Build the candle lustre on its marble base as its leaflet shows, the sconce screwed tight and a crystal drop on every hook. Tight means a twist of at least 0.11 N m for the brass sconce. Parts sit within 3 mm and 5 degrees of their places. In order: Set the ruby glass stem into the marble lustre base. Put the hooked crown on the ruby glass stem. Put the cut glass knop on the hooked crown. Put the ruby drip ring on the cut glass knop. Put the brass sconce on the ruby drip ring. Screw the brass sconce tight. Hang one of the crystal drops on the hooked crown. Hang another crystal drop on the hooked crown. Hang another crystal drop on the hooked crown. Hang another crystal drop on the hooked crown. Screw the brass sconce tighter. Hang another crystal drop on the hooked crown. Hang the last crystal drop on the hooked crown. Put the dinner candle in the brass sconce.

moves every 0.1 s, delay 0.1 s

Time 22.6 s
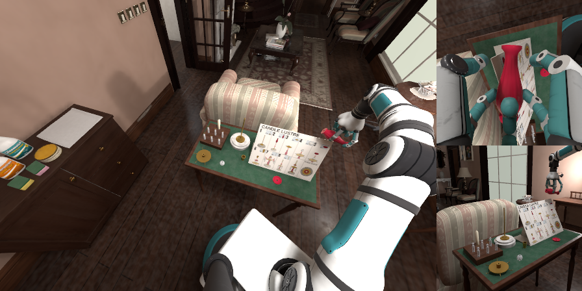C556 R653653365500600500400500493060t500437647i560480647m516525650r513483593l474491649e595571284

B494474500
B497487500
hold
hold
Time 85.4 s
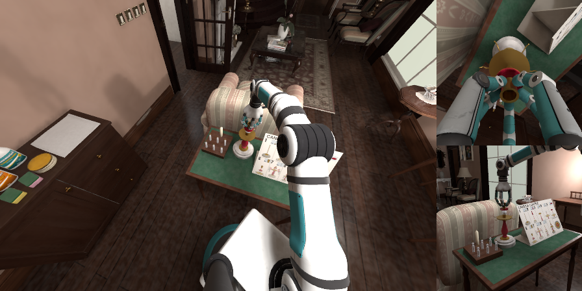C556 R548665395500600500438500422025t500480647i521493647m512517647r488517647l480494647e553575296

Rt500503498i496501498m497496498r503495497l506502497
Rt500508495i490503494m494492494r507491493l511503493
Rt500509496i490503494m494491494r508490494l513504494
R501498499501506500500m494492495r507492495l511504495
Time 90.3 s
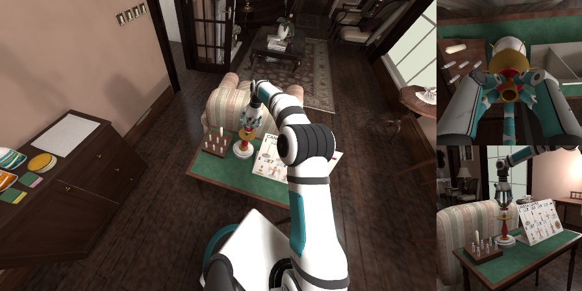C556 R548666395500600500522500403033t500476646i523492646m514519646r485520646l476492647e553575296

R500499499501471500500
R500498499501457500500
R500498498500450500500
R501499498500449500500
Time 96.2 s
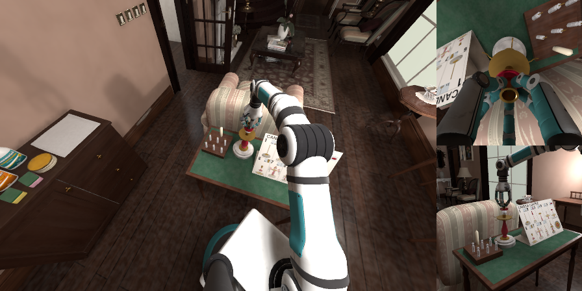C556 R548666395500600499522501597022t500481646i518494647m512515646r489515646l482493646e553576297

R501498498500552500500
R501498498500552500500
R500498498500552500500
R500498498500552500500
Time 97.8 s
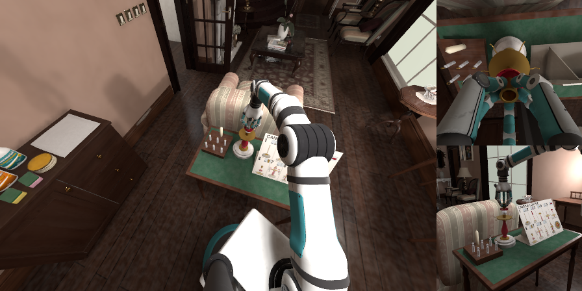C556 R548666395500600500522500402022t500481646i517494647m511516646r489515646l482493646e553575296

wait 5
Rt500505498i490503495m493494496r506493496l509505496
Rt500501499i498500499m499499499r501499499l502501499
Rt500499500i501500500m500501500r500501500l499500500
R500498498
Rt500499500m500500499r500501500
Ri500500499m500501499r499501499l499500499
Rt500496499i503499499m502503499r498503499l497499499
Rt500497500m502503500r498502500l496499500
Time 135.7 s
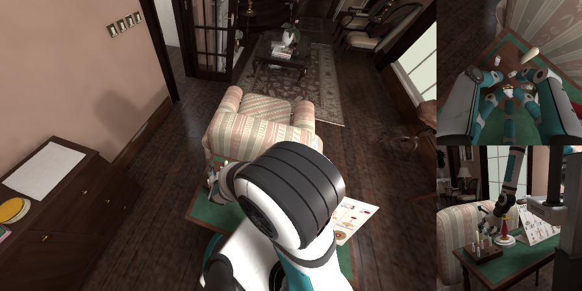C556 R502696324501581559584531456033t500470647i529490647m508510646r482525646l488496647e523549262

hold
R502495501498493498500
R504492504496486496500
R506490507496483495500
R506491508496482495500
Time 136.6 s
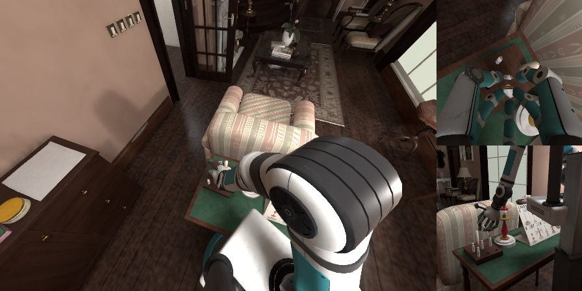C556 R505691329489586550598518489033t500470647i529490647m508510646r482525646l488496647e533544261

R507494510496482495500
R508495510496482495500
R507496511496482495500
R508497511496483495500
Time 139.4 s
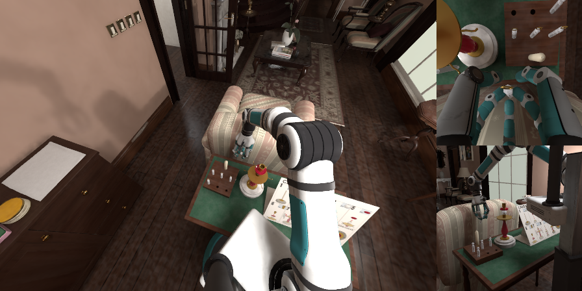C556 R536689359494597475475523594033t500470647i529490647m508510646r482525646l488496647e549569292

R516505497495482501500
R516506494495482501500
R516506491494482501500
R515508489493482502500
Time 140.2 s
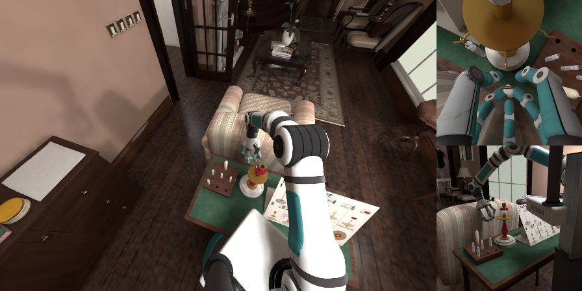C556 R550695353508590457430536562033t500470647i529490647m508510646r482525646l488496647e551578298

hold
hold
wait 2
R499499498
R499499497
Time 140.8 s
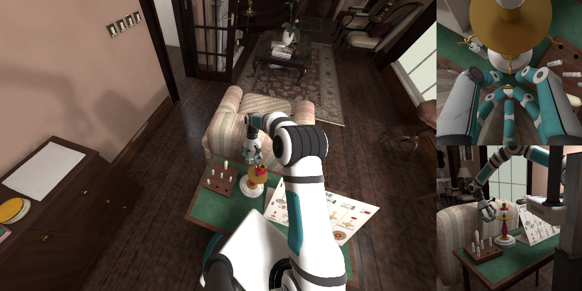C556 R550696352508590457429536561033t500470647i529490647m508510646r482525646l488496647e551578298

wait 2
R500498499
hold
R498499496500497500500
R497500493500495500500
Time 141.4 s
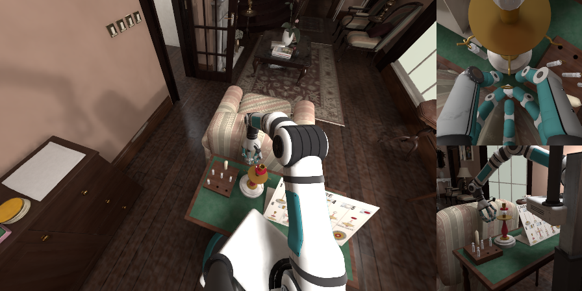C556 R550695352508590457429536561033t500470647i529490647m508510646r482525646l488496647e551577298

R498500492501496500500
R500501491
R501501492
R502502493
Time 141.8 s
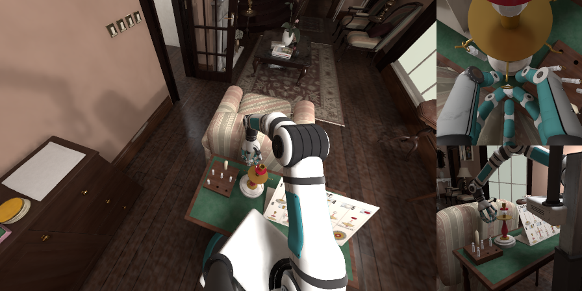C556 R550696349511590458426536557033t500470647i529490647m508510646r482525646l488496647e550575296

R502504494
R501505494
R500504495
R500503496
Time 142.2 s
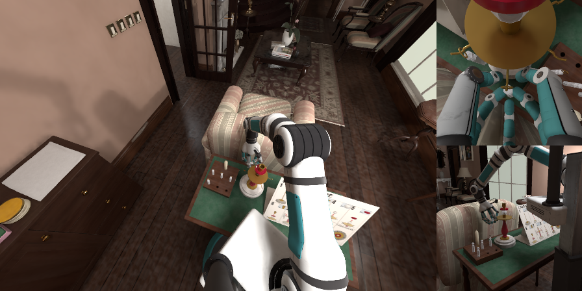C556 R550698347511590458426536557033t500470647i529490647m508510646r482525646l488496647e550575296

hold
hold
hold
Rm504505500l494498500
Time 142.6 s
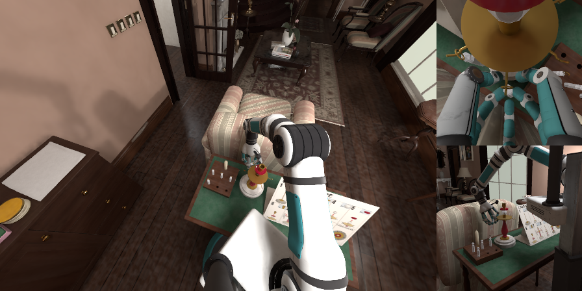C556 R550699347511590458426536557033t500470647i529490647m508510646r482525646l488496647e550575296

hold
Rm504505500l494498500
Rm504506500l493498500
Rm503505500l495499500
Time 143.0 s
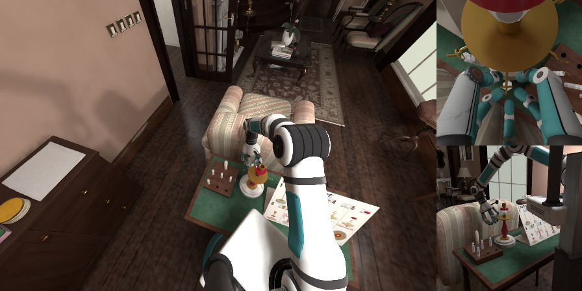C556 R550699347511590458426536557036t500470647i529490647m511514646r482525646l483494647e550575296

Rl497499500
Rm500501501l499500500
hold
hold
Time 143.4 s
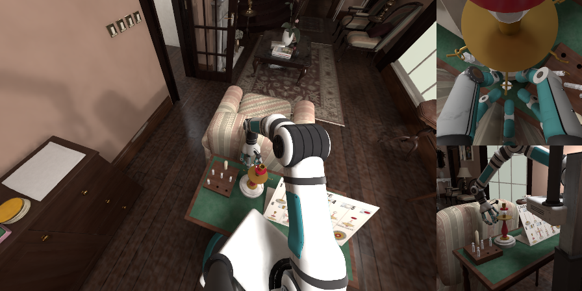C556 R550699347511590458426536557040t500470647i529490647m514518646r482525646l479493647e550575296

hold
hold
R500498506
R500496513
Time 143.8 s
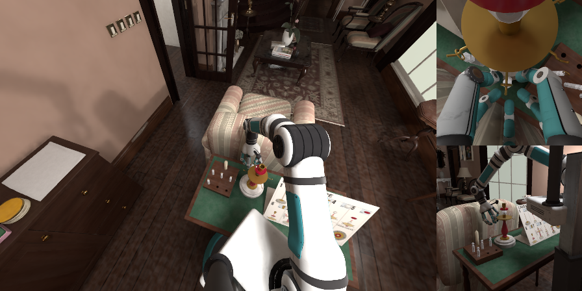C556 R550699347511590458426536557039t500470647i529490647m513518647r482525646l479493647e550575296

R500487513
R498478510499499500500
R495472507499494500500
R493473504498488500500
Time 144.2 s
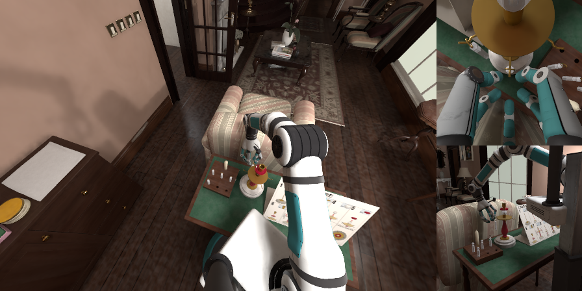C556 R550694352511590457426536557039t500470647i529490647m513518647r482525646l479493647e550577297

R492480501498484499500
R491489498498482499500
R490495496498481499500
R490497495498481499500
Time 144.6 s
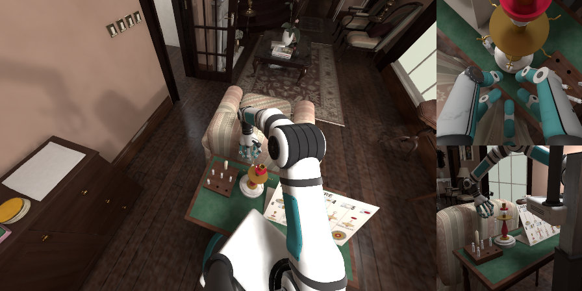C556 R547686354521588458416538538039t500470647i529490647m513518647r482525646l479493647e546574295

R490499494498481498500
R490499494498481498500
R489500494498481499500
R489500495499481499500
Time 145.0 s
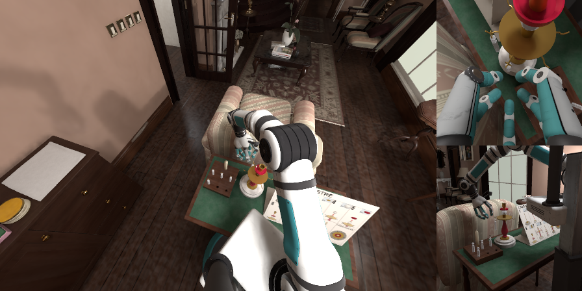C556 R543686352534586463409541511039t500470647i529490647m513518647r482525646l479493647e540572293

R490501494499482498500
R490501493499482498500
R490502493499481498500
R489502493500481498500
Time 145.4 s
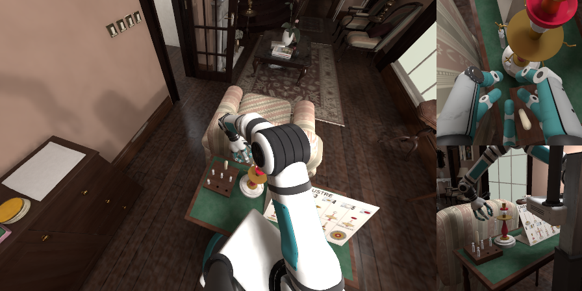C556 R539686350545585473411543485039t500470647i529490647m513518647r482525646l479493647e535570290

R489502493500481498500
R490502493499481498500
R490502493499482498500
R490502493500482498500
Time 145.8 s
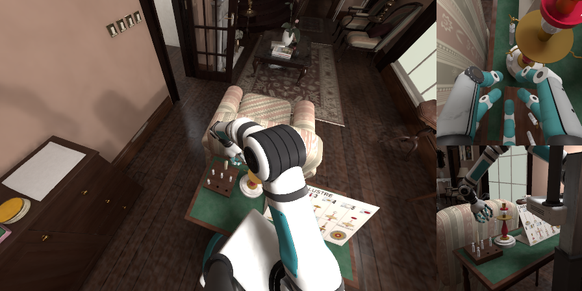C556 R534688348554583486420545459039t500470647i529490647m513518647r482525646l479493647e530567286

R491502493500481498500
R491503492500481498500
R491503492500481498500
R491503492501481498500
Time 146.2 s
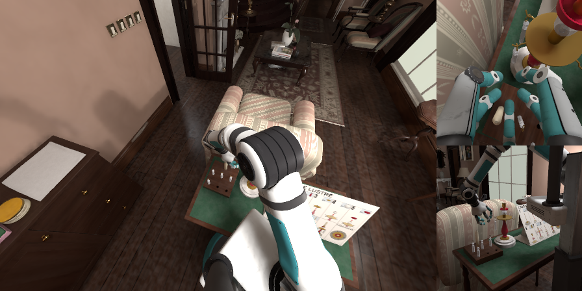C556 R530689346558581502436547439039t500470647i529490647m513518647r482525646l479493647e526564282

R492503492501481498500
R493504492501482498500
R493504492501482498500
R493504491501481498500
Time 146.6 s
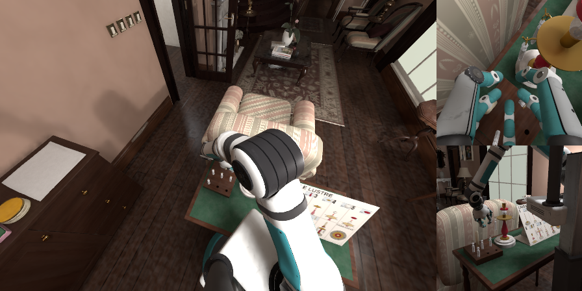C556 R527691344558579519458549424039t500470647i529490647m513518647r482525646l479493647e523561277

R494505490501481498500
R494505490502482498500
R495505490502482498500
R496506490502481498500
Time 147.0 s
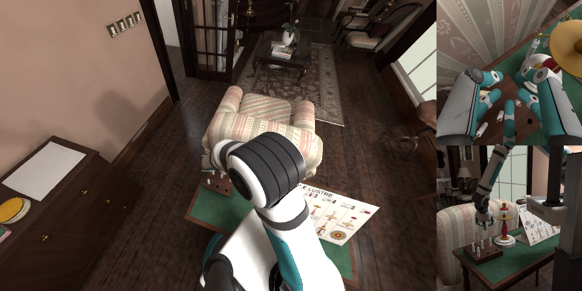C556 R523693341553577536482552416039t500470647i529490647m513518647r482525646l479493647e521558273

R497506490502481498500
R497507489503481498500
R498508488503482498500
R500508487503482498500
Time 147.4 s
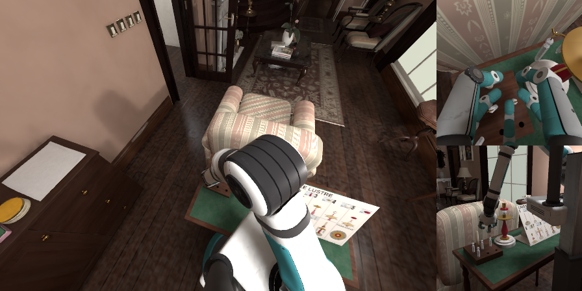C556 R521696337542574553508555417039t500470647i529490647m513518647r482525646l479493647e519557271

R501508487504483498500
R502508488504485498500
R501505493502491499500
hold
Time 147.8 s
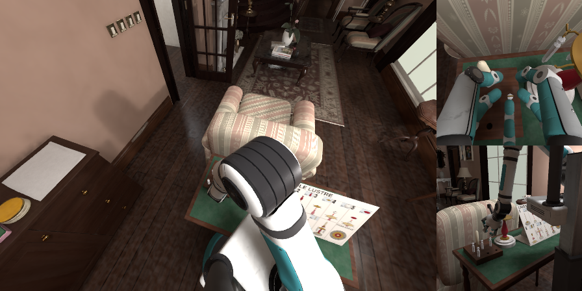C556 R521700332530570565530558424039t500470647i529490647m513518647r482525646l479493647e518558271

R501499499500499500500
hold
hold
hold
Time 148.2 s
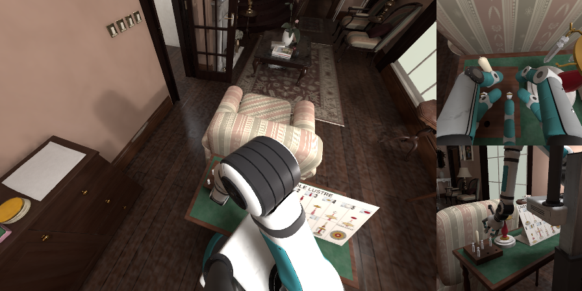C556 R521700332528569566533558426039t500470647i529490647m513518647r482525646l479493647e518558271

hold
R501500500
hold
hold
R501499500
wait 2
R501508499
R501518499
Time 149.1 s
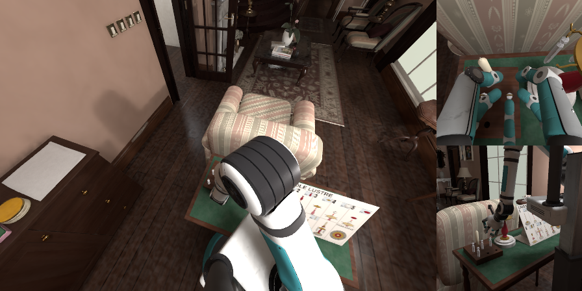C556 R521701332528569567533558426039t500470647i529490647m513518647r482525646l479493647e518558271

R501527499
R501531499
R501529498
R501523499
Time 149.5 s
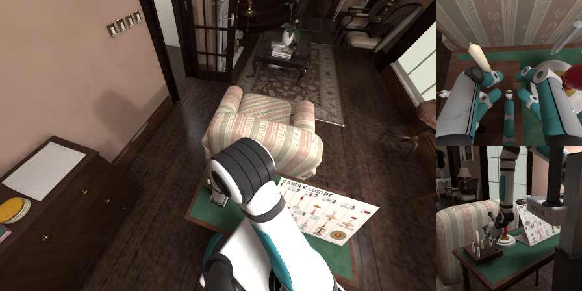C556 R521713332528569566533558425039t500470647i529490647m513518647r482525646l479493647e513567277

R501518499
R501514499
R501507499
hold
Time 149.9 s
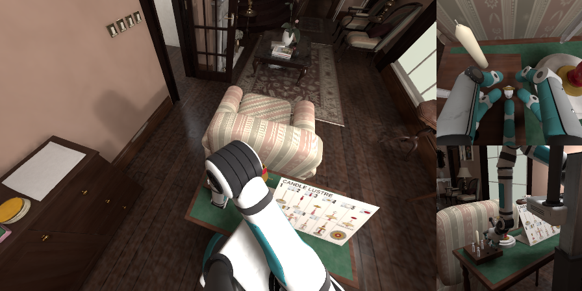C556 R521721331528569566533558425039t500470647i529490647m513518647r482525646l479493647e510575281

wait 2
Rm496495500l506502500
hold
Rm496495500l506502500
Rm496495500l506502500
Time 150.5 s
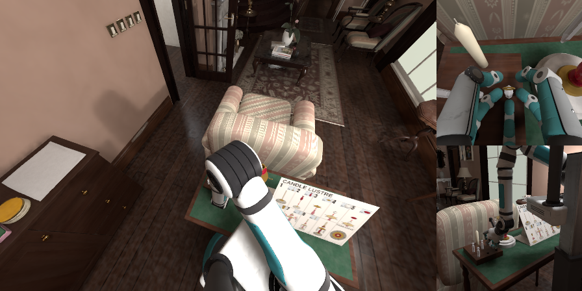C556 R521721332528569566533558426037t500470647i529490647m511515647r482525646l482494647e510576282

hold
hold
Rm498498499l503501499
Rm498497498l504502498
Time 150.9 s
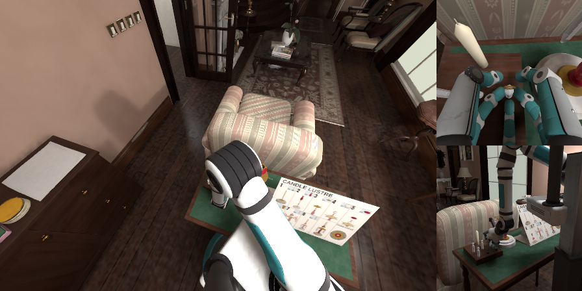C556 R521721332528569566533558426033t500470647i529490647m508511648r482525646l487496648e510576282

Rm497496497l505502497
Rm496495496l506503496
Rl507503496
Rm495496496l507504496
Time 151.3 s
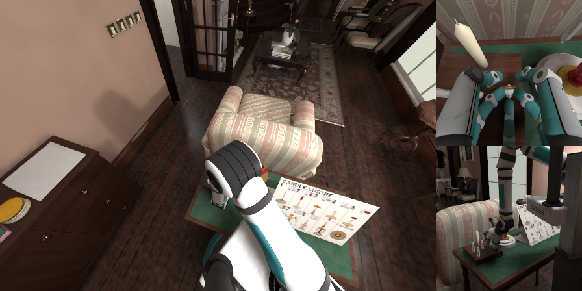C556 R521721332528569566533558426033t500470647i529490647m508510647r482525646l488496647e510576282

R500498499
R500490499
R500480499500501501500
R501471500500503501500
